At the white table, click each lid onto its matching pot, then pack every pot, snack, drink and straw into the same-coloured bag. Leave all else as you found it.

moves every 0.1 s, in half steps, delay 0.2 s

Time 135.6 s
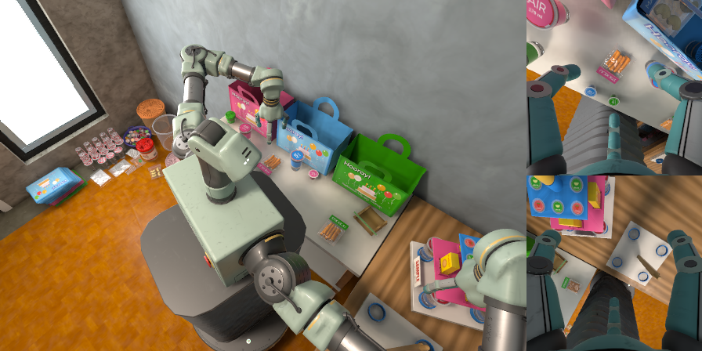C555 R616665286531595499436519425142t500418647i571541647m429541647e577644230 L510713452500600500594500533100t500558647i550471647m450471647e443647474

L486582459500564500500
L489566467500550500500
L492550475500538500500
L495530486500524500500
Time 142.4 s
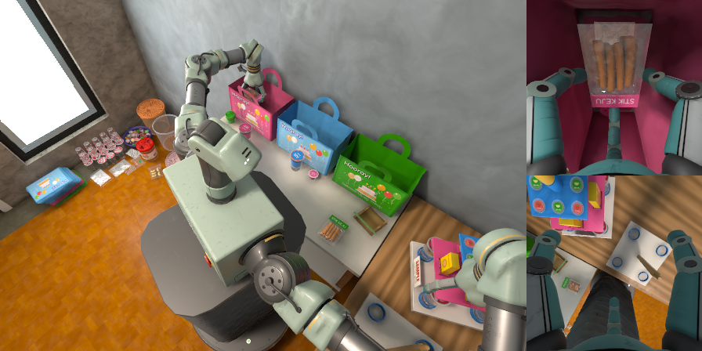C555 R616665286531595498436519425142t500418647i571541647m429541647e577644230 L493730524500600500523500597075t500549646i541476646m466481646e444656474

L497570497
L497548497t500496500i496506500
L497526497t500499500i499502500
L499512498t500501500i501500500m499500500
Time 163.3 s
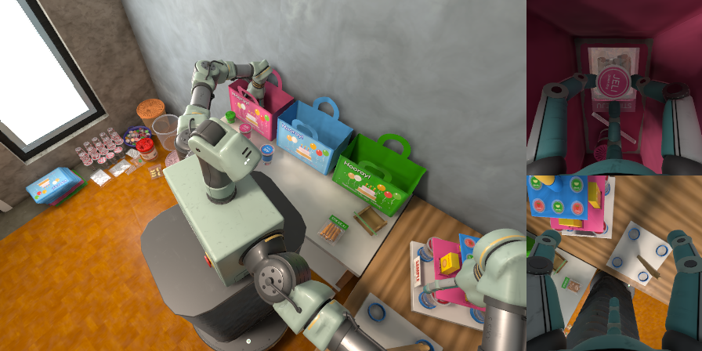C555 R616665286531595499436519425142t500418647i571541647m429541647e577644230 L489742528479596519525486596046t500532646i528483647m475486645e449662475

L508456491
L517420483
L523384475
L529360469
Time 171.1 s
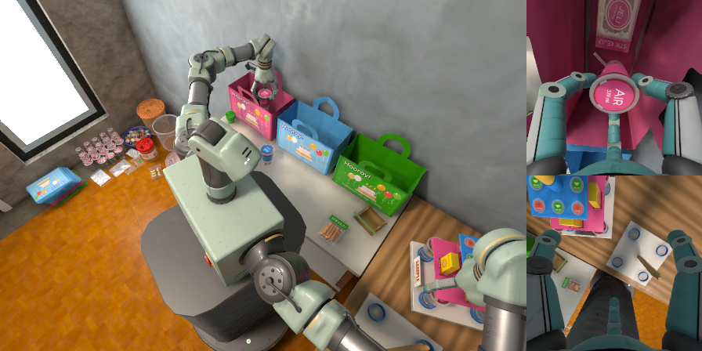C555 R616665286531595498436519425142t500418647i571541647m429541647e577644230 L504720516500600500505500600052t500534646i529483646m470483646e448655475

L499566498
L499546498t500496499i495503499m505502499
L500526497t500499500i498501500m502501500
Lt500501500i501500500m499500500
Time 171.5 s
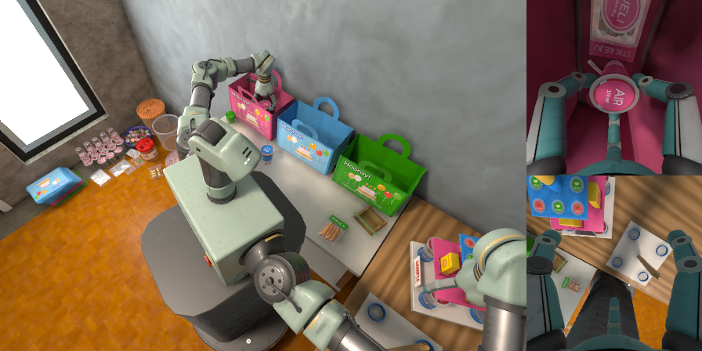C555 R616665286531595498436519425142t500418647i571541647m429541647e577644230 L504735516500600500505500600052t500534646i529483646m470483646e449662475

L499500498t500502500i502499500m498499500
Lt500503500i503498500m497499500
Lt500504500i503498500m496498500
Lt500507500i506496500m494497500
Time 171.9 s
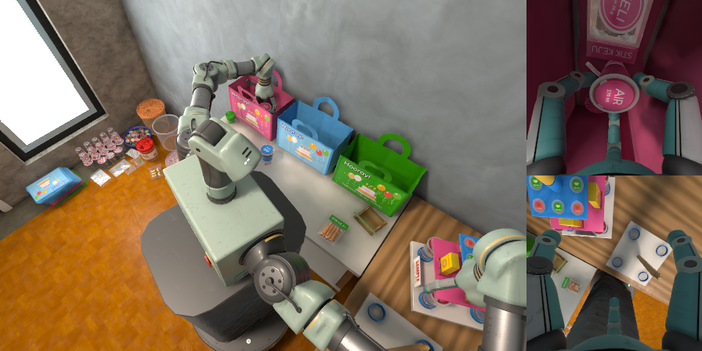C555 R616665286531595499436519425142t500418647i571541647m429541647e577644230 L504738516500600500505500600056t500536647i531482647m469482646e449664475

Lm495497500
hold
R492496509t500507500i494497500m506497500 L499484498i502499500
R481494536501498502500t500512500i490494500m510494500e515478524 L499452498
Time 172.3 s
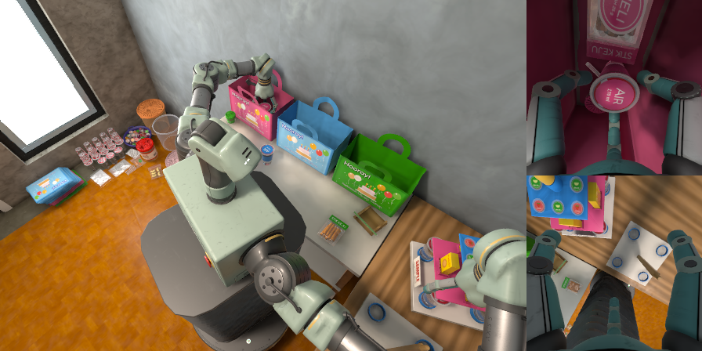C555 R616665286531595499436519425142t500418647i571541647m429541647e577644230 L504738516500600500505500600069t500543646i536479647m463479646e449664475

R466492570503496503500t500511500i490494500m510494500e527466540 L499412498
R451494605502494506500t500509499i491495499m509495499 L499372498
R441500627504492507500t500506500i491495500m509495500 L497348497500502500500
R437508638505492509500t500505500i491495500m509495500 L495336494502504499500
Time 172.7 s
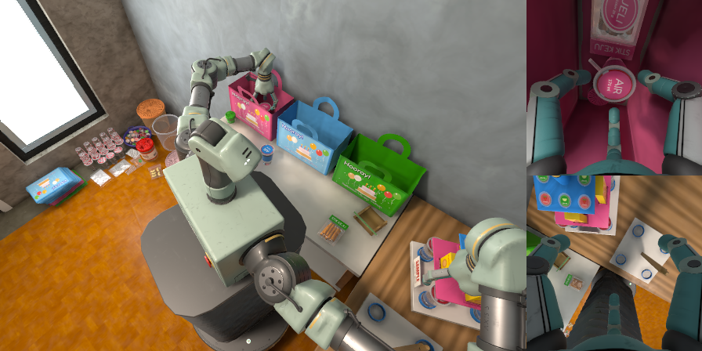C555 R613665293530596500437519425123t500430647i560535647m440535647e579641232 L504729516500600500505500600071t500544646i538478647m463478646e448661475

R436514642505492509500t500505500i496498500m504498500 L492334485504514499500
R436518642505490509500t500507500i497498500m503498500 L489338472507532499500
R436520642505490509500t500502500i493496500m507496500 L483350456513550499500
R436522639507490508500t500498500i499499500m501499500 L473374439518566500500
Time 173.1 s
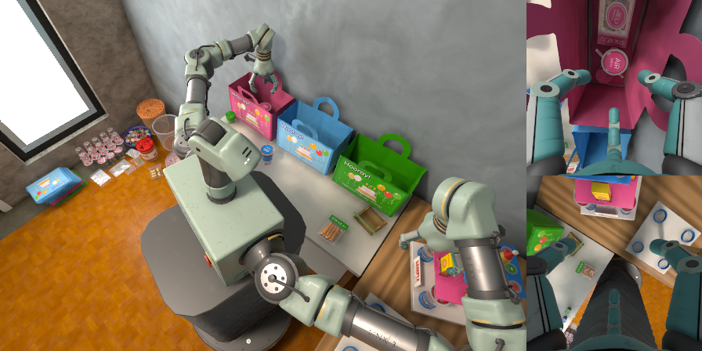C555 R604666316525597502440518422105t500438647i552530647m448530647e588635247 L504703515501600502510498600071t500544646i538478647m463478646e446650474

R436522639507490508500t500499500i498499500m502499500 L462398424520576501500
R436522639507490508500t500503500i502501500m498501500 L453418413521580503500
R436522642507490508500 L451428408522580504500
R437524640505490506500 L449434406525580507500
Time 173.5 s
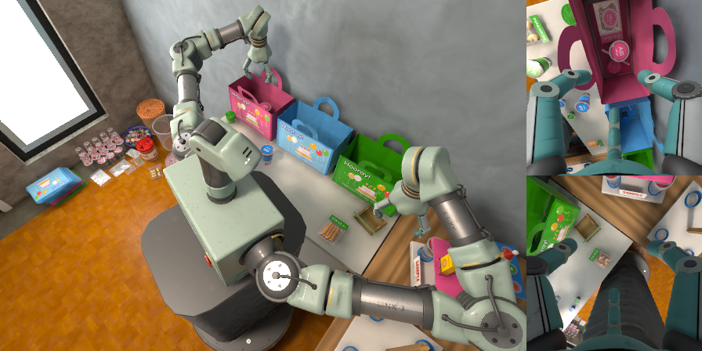C555 R592671343521598507444518419099t500439647i549528647m451528647e599634275 L499681504504599512550487586071t500544646i538478647m462478646e433641471

R437522640505490506500 L451438408524576509500
R439524639505490506500 L454444415522570510500
R439524639507492508500e488526647 L461452425518560511500
R439524639507492508500e479530643 L468462440515548511500
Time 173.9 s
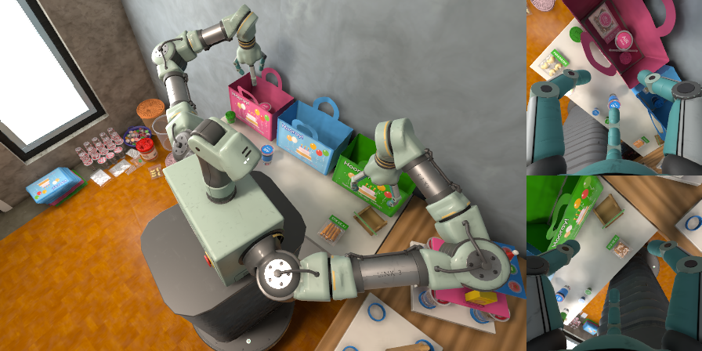C555 R584674364517598510447517417099t500442647i550529647m450529647e601635294 L491672492508597523579480558071t500544646i538478647m462478646e423641468

R439522639507490508500e470528638 L477472456512534508500
R437522638507490505500e462526632 L488482474507520505500
R440522632507490505500 L494490487
R446520617507492505500
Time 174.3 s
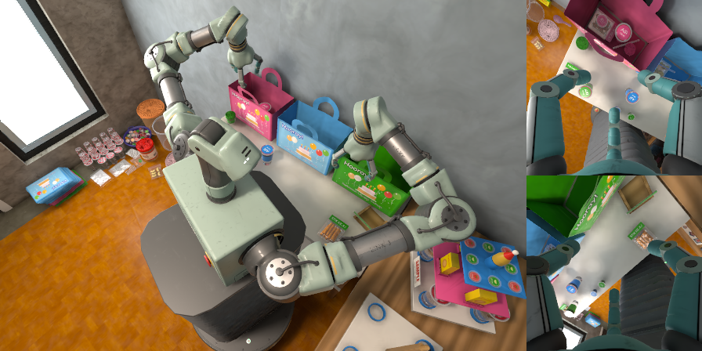C555 R574678388512598513451518415099t500442647i550529647m450529647e599639318 L486666483510595529592480533071t500544646i538478647m462478646e417641466

R455516601507494505500
R464512577505494503500
R474508555
R484504530
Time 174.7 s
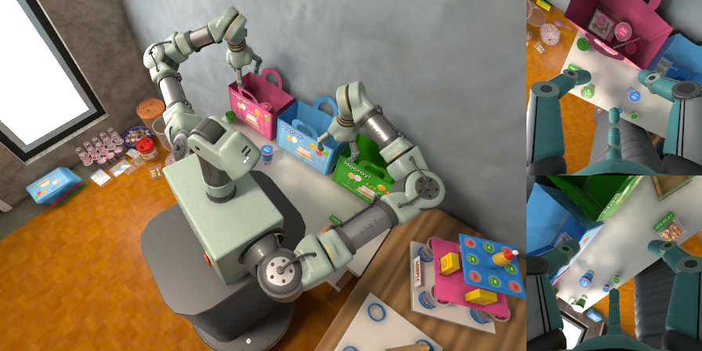C555 R565682408509598516454519413099t500442647i550529647m450529647e592642336 L486666482510595529593481530071t500544646i538478647m462478646e417641466

R492500512
hold
hold
hold
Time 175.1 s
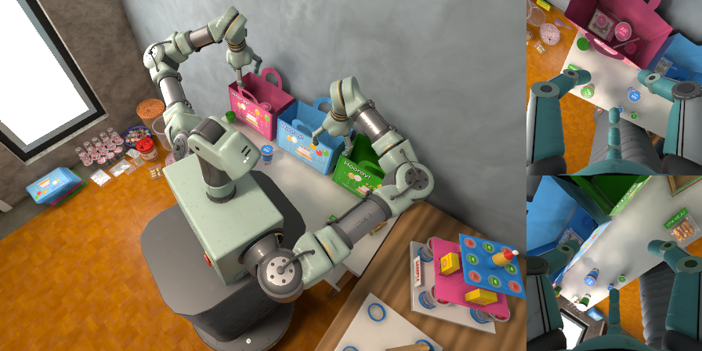C555 R563683414508598517455519413099t500442647i550529647m450529647e588643342 L486666482510595529593481530071t500544646i538478647m462478646e417641466

hold
hold
R502498496 L499496496
R502498493
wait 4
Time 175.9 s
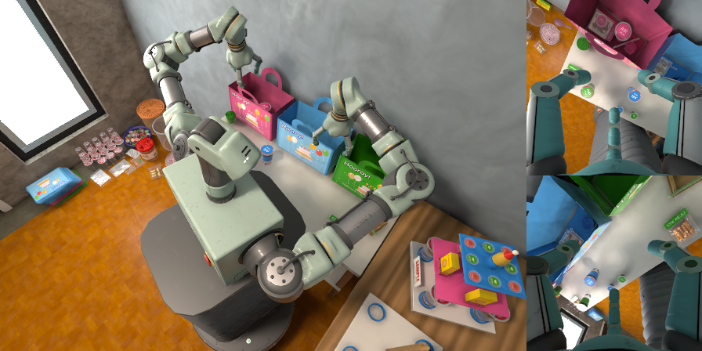C555 R563683414508598518455520413099t500442647i550529647m450529647e589643342 L486666482510595529593481531071t500544646i538478647m462478646e417641466

B500502504
B500506512
B500511524
B499516536
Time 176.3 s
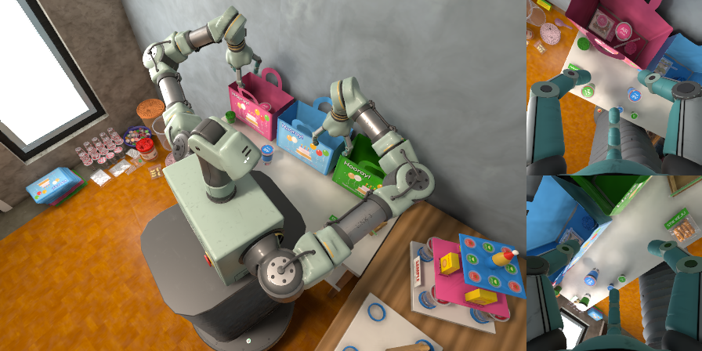C555 R563683414508598518456520412099t500442647i550529647m450529647e589643343 L485666482510595529593481531071t500544646i538478647m462478646e416641466

B499522548
B499526557
B499530564
B498532571
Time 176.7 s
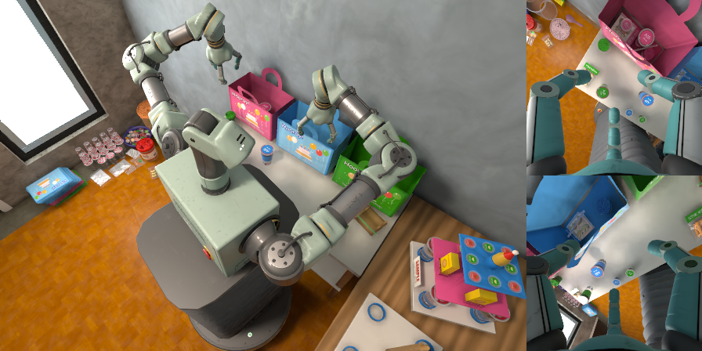C555 R548683430506598519466520408099t500442647i550529647m450529647e583643359 L463666488506595530589481542071t500544646i538478647m462478646e400641465

B497535576
B497536579
B497537580
B498536580
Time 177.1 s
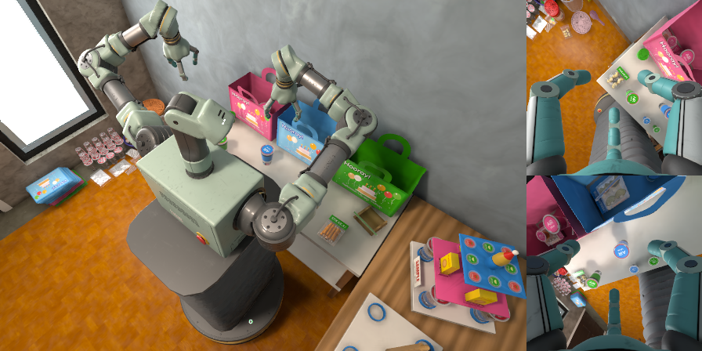C555 R517683455502598519487519403099t500442647i550529647m450529647e567643391 L421666494500595531578481559071t500544646i538478647m462478646e366641457

B498535578
B498533573
B498531567
B498527559
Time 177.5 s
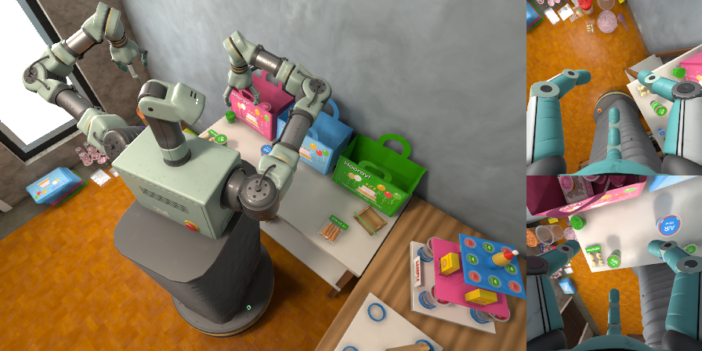C555 R477683473498598519509519402099t500442647i550529647m450529647e541643423 L375666489493595530562481576071t500544646i538478647m462478646e330641440

B498523551
B499518541
B500514529
B500508517
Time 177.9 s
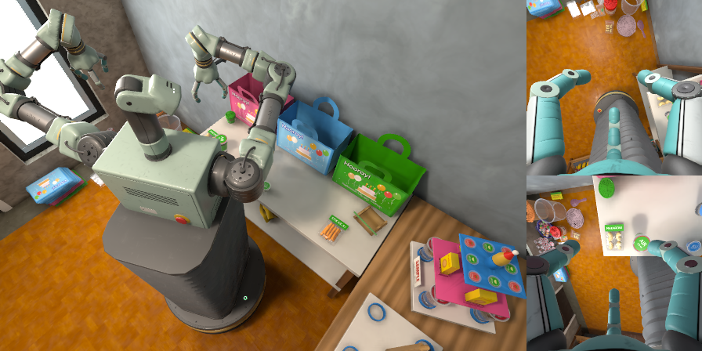C555 R447683480494598519526519405099t500442647i550529647m450529647e517643442 L344666478488595528549481585071t500544646i538478647m462478646e306641422

R506498500
hold
hold
hold
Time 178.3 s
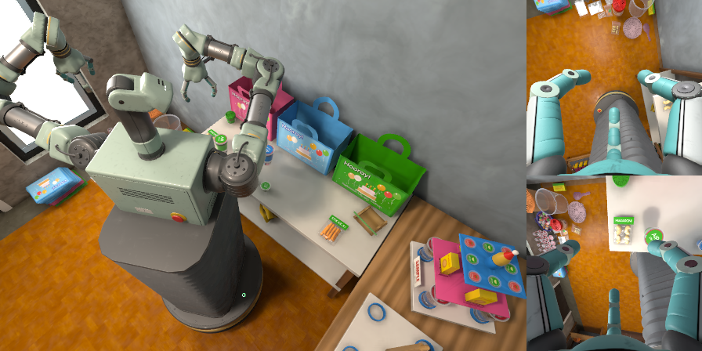C555 R439683481494598518530519407099t500442647i550529647m450529647e508643448 L336666475487595528545481587071t500544646i538478647m462478646e299640415

hold
hold
hold
hold
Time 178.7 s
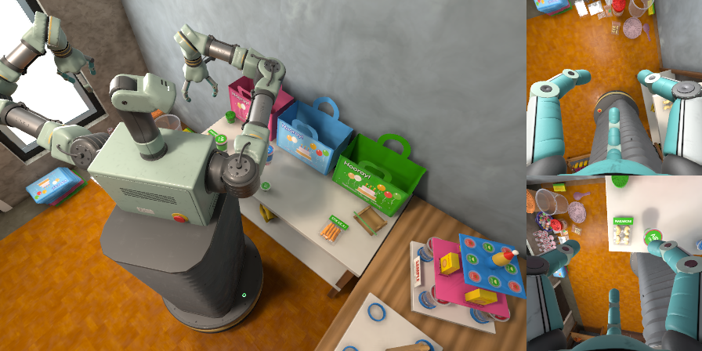C555 R440683481493598518530520406099t500442647i550529647m450529647e508643448 L336666475487595528545481587071t500544646i538478647m462478646e299641415

hold
R498526494497500500500
R492556494495500497500
R485594492490500495500
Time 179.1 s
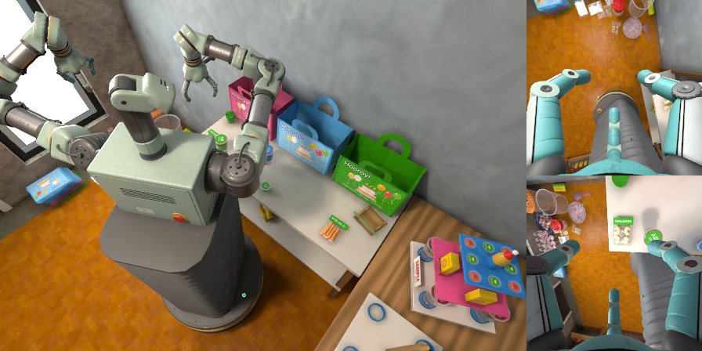C555 R440683481493598518530520406099t500442647i550529647m450529647e508643448 L336666475487595528545481587071t500544646i538478647m462478646e299641415

R481616490489500496500
R481632487486500496500
R480636486486498496500
R480634486488498495500e467594502
